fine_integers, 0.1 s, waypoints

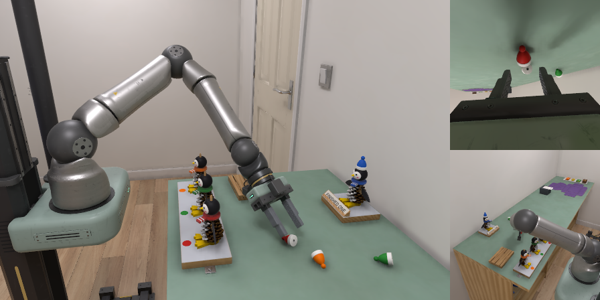R 567 -193 49, 37 -67 -64, 88 48 0, 50. Base. Camera 303 -783 485, 16 92 -35, 99 -17 0
56722,-19285,4883,11870,20081,-5487,4999,0,0,0

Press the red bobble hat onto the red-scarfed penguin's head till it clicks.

56746,-19331,1687,11865,20067,-5488,4999,2,34,0
